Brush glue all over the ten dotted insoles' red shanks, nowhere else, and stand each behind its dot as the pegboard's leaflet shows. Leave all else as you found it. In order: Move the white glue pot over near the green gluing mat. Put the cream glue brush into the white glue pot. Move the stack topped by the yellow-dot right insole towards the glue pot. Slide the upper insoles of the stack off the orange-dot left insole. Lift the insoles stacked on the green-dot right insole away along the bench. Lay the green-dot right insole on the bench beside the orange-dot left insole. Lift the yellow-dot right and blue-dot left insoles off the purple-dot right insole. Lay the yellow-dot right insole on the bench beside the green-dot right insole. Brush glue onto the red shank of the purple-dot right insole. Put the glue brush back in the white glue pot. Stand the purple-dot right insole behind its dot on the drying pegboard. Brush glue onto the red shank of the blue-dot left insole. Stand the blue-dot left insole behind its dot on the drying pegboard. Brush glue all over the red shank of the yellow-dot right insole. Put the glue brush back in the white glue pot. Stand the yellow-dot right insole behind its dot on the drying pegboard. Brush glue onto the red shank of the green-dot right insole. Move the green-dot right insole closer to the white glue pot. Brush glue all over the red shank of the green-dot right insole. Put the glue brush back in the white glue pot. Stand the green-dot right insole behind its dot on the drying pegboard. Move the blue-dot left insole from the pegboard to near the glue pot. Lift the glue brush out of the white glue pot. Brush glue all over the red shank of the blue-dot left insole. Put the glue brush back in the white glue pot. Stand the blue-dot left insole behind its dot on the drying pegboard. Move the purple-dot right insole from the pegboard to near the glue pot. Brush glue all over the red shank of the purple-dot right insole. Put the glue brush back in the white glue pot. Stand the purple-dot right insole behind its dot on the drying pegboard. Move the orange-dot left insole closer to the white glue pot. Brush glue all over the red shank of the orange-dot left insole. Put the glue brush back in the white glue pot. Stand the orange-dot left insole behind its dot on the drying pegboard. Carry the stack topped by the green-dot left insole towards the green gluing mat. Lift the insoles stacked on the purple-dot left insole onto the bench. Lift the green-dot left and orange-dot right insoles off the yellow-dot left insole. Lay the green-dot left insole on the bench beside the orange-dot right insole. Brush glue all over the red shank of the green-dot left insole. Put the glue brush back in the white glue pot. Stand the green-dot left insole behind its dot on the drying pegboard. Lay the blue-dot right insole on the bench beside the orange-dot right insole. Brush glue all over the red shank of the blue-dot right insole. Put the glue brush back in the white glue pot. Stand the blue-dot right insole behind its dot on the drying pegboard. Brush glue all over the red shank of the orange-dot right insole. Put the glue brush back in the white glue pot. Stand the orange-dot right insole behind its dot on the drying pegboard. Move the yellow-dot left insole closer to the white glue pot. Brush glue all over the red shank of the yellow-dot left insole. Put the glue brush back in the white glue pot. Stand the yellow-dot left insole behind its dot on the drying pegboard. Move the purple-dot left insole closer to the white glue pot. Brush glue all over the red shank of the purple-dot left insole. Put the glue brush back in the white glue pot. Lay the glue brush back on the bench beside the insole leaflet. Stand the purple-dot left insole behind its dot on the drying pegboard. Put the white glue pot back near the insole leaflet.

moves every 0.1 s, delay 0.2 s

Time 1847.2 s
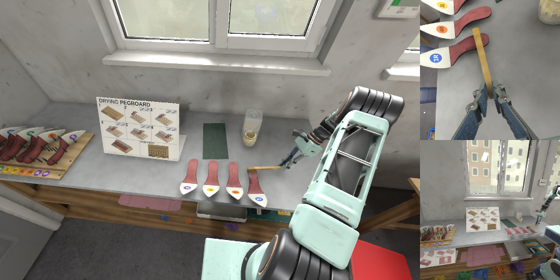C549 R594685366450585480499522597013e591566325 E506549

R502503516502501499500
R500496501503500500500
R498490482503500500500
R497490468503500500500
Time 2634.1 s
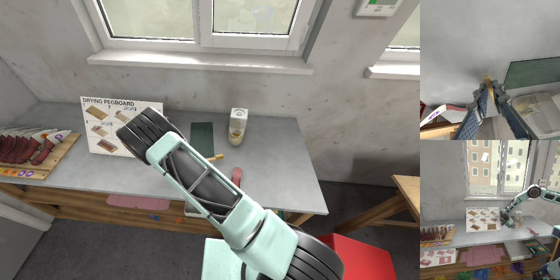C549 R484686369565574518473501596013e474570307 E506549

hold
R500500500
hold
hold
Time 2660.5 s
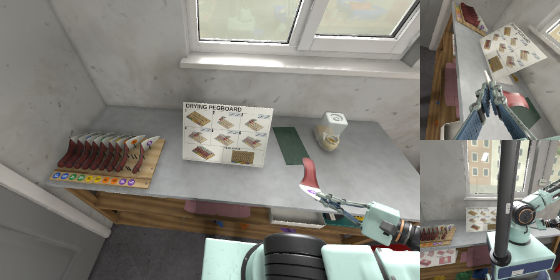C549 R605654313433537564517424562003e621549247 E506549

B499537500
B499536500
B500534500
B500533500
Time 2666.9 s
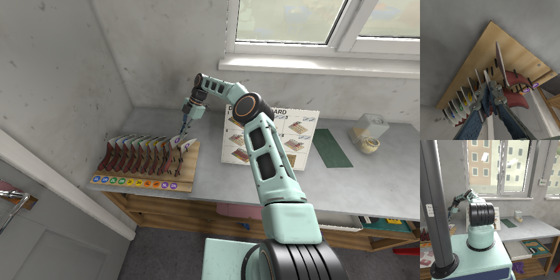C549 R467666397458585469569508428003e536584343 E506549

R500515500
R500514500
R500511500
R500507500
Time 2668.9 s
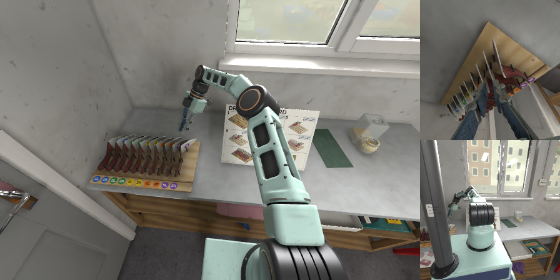C549 R470653398459586470566506425020e538575342 E506549

R555470507496524489540
R557473507497525489540
R558476507498525490540
R559478507498526491540
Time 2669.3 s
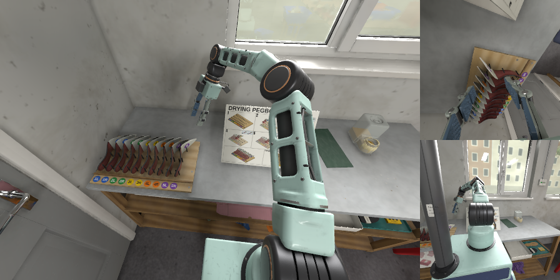C549 R491637401464591479539494408074e550557336 E506549

R559480507498527491533e518480483
R560481508499527491500
R561483508500528492500
R561485508500529493500
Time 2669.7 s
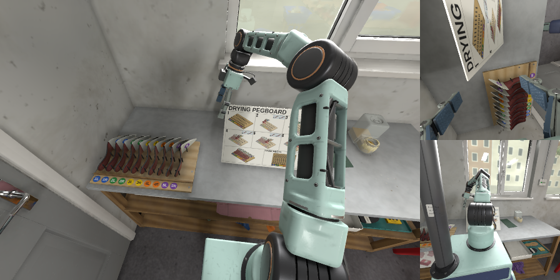C549 R517627405471595490498489401131e560545328 E506549

R562487507501529494500
R563488508502529494500
R563490508502529495500
R563493508503529496500
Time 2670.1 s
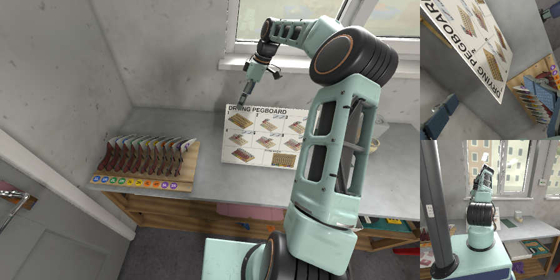C549 R544620409480598502455492411135e565538321 E506549

R563496508504529497500
R562497508505530498500
R563499508506530498500
R563502508506529499500
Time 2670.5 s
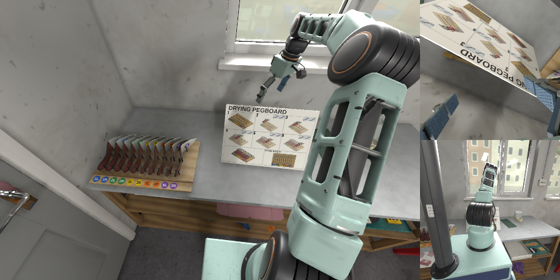C549 R572617413488598513420498440136e571536317 E506549

R564505508507529500500
R562508508507529500500
R559511507508527501500
R548512506507522501500
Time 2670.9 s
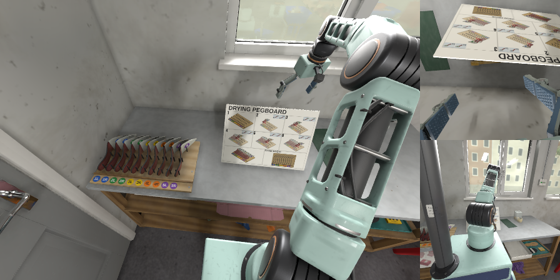C549 R600617417498597525402502482136e577538316 E506549

R534511504505515501500
R516506503503508500500
R506502501
hold
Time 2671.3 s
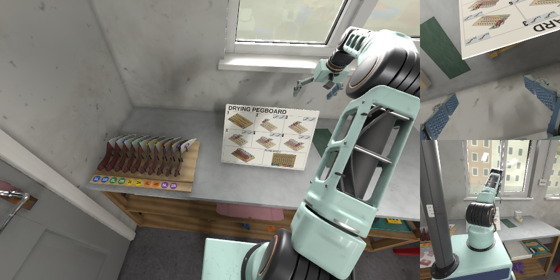C549 R621622420505594532401500516136e582543317 E506549

hold
R500500501
hold
hold
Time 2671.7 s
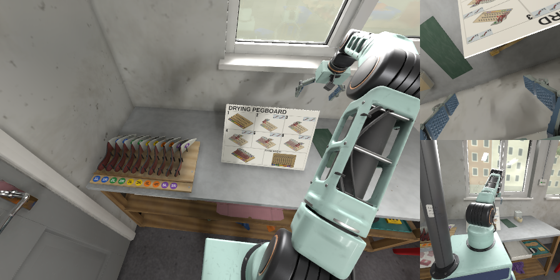C549 R623623420506594533402500519135e582543317 E506549

B500499500
B500497500
B500494500
B500490500
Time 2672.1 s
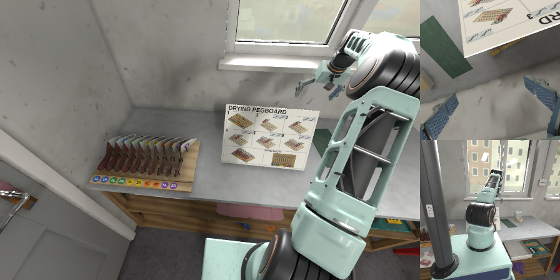C549 R623623420507594533402500518136e583544318 E506549

B500487500
B501484500
B501481500
B501477500
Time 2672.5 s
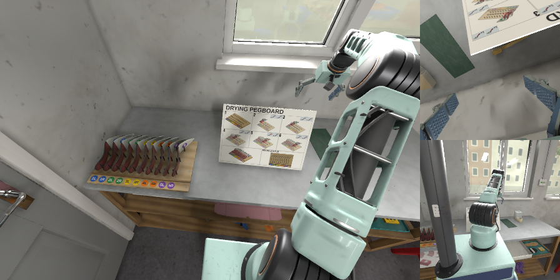C549 R623623420507594533402500518136e582544318 E506549

B500475500
B500473500
B501471500
B501469500
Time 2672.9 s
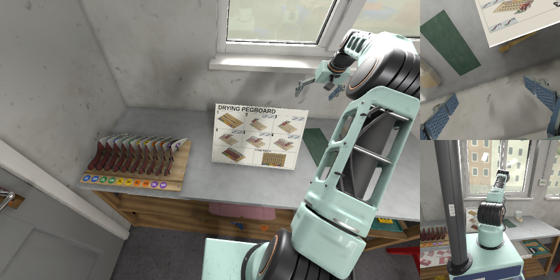C549 R623623420507594533402500518135e582544318 E506549

B501467500
B501465500
B501463500
B501463500
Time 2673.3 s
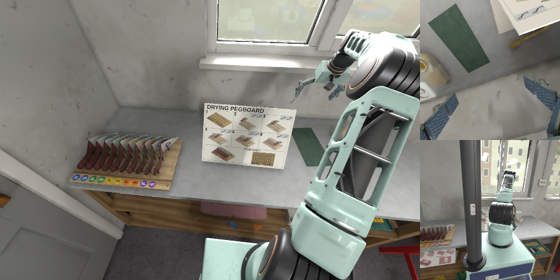C549 R623623420507594533402500518136e583544318 E506549

B501462500
B501461500
B501461500
B501461500
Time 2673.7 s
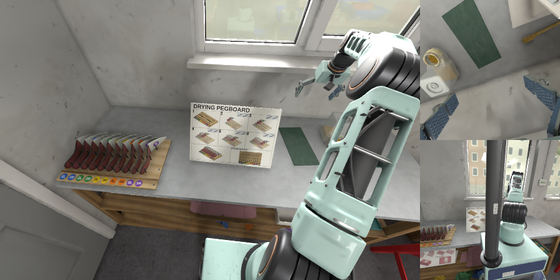C549 R623623420507594533402500518136e583544318 E506549

B501462501
B501463501
B501464500
B501465500
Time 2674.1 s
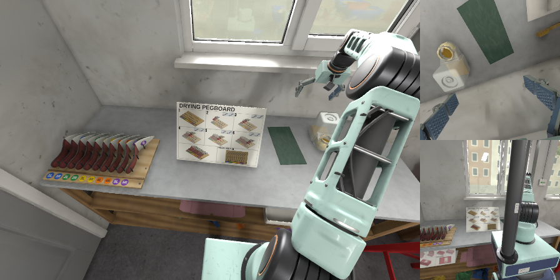C549 R623623420506594533402500518136e582544318 E506549

B501466500
B500468500
B500470500
B501473500
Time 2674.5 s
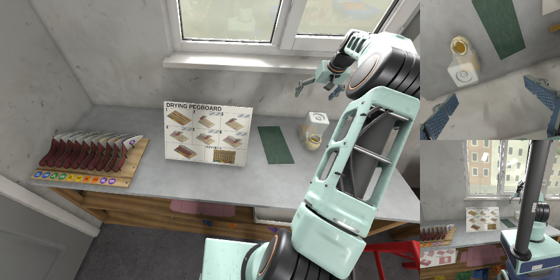C549 R623623420506594533402500518135e584544318 E506549

B501475500
B501477500
B500480500
B500483500
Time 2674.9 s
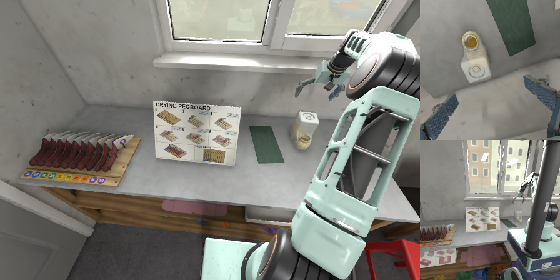C549 R623623420506594533402500518135e584544318 E506549

B500487500
B500490500
B500493500
hold
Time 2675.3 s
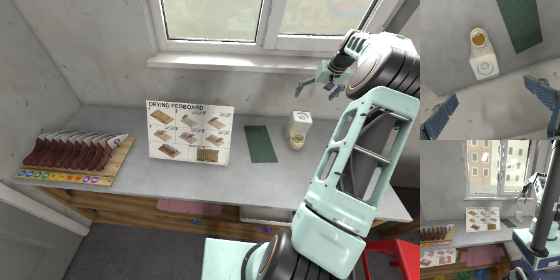C549 R623623420506594533402500518136e582544318 E506549

hold
hold
hold
hold
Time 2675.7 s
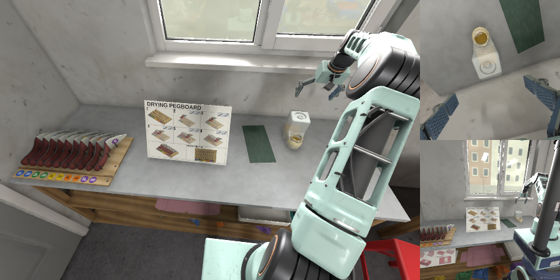C549 R623623420506594533402500518136e583544318 E506549

hold
hold
R500505500
R500513500
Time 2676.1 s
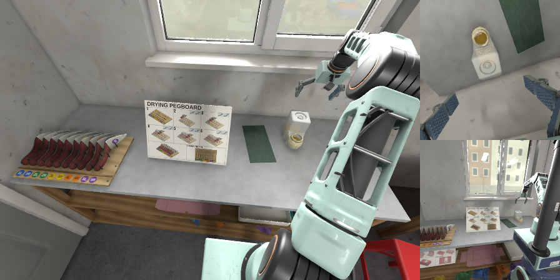C549 R623623420507594533402500518136e583544318 E506549

R501525500
R501534499
R501538499
R501536500
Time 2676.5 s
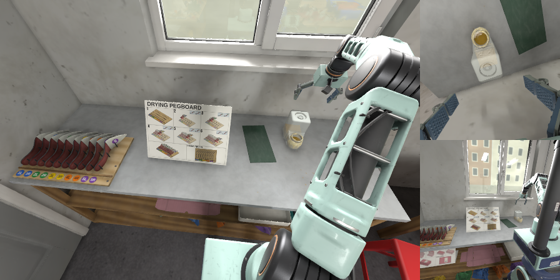C549 R623627420507594533402500518135e583545318 E506549

R500527500
R500517500
R500507499
R500502499
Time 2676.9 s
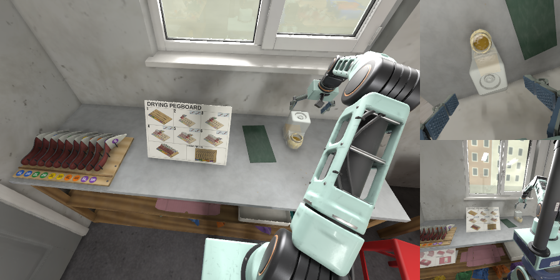C549 R623644420506594533402500518136e585549320 E506549

hold
hold
R500508503
R501516506
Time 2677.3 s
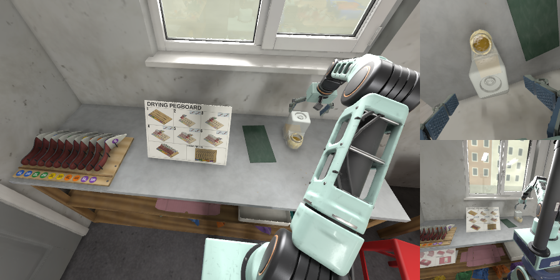C549 R623645420507594533402500518136e585550321 E506549

R502523507
R502524508
R502523508
R502521507
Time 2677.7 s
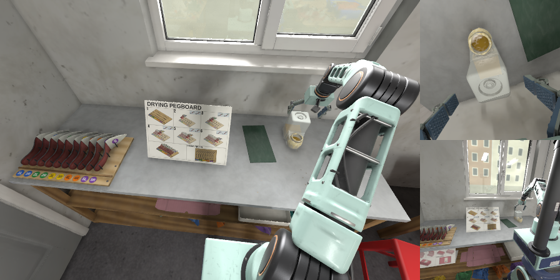C549 R624651422506594533402500518135e586555323 E506549

R502517506
R501513505
R500508503
hold
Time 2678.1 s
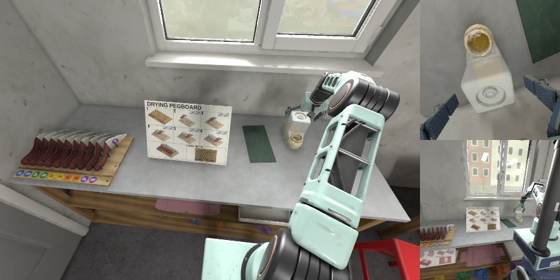C549 R624661425506594533402500518136e587563327 E506549

R500500500
R500500500500500500460
R500501500500500500460
R500500500500500500460
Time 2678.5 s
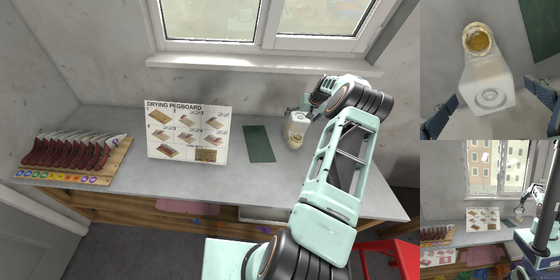C549 R624663426507594533402500518135e587565327 E506549

R500500500500500500460
R500500500500500500460
R500500500500500500460
R499500500500500500490
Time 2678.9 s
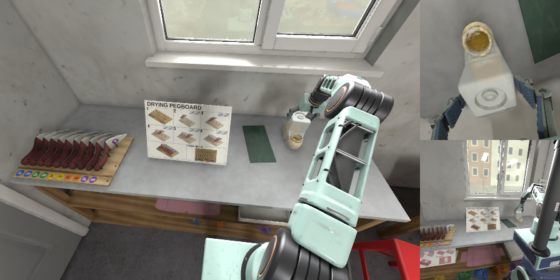C549 R624663426507594533402500518095e587565327 E506549

R499500500500500500490
R500500500500500500490
hold
hold
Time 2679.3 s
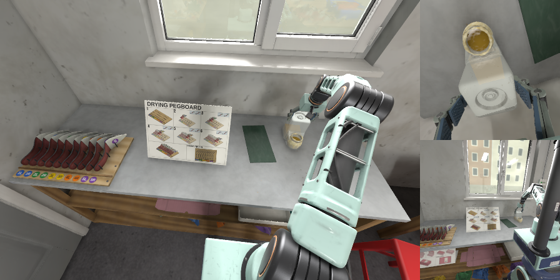C549 R624663426507594533402500518093e587565327 E506549

hold
hold
R500493500
R500486500
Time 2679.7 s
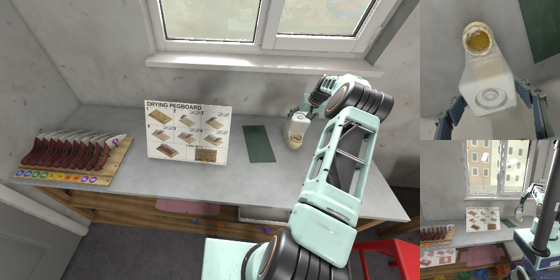C549 R624663426507594533402500518093e587565327 E506549

R500477500
R500473500
R500475500
R500481500
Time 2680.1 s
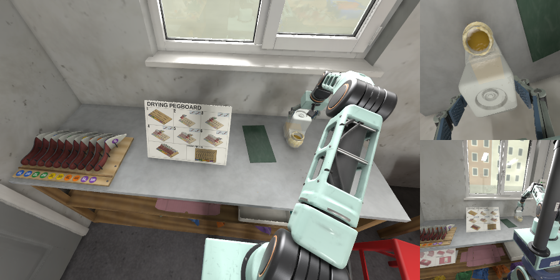C549 R624658426507594533402500518093e586562326 E506549

R500489500
hold
hold
hold
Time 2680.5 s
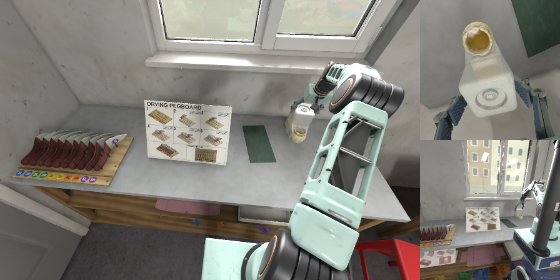C549 R624650426507594533402500518093e585559325 E506549

hold
hold
hold
hold
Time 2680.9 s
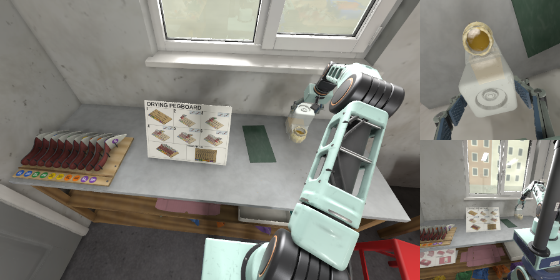C549 R624650426507594533402500518093e585559325 E506549

R493493499
R486485498
R476474498500501500500
R468467497500502501500
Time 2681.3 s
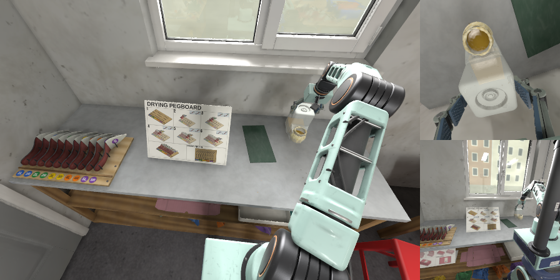C549 R623650426507594533402500518093e585558325 E506549

R464464498500502501500
R463463498499502500500
R463464497
R463464497500501500500
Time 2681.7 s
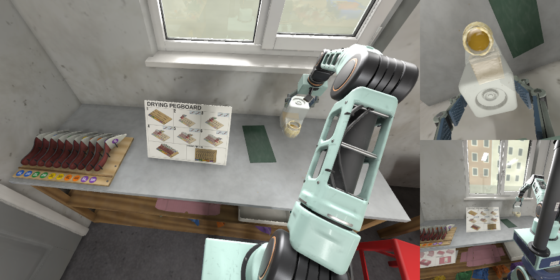C549 R611637425507594534402500521093e577545322 E506549

R463463497500502500500
R464464497
R464464498500501500500
R464464497500502501500
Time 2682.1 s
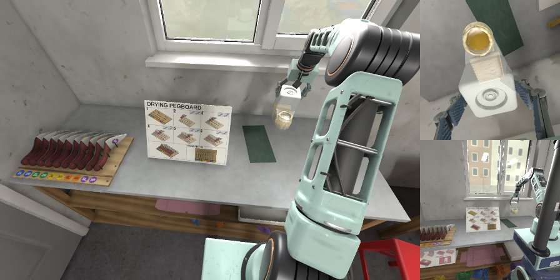C549 R594621423508594533403500523093e567534317 E506549

R463463497500502501500
R463463498500502500500
R464463498
R463464498500501500500
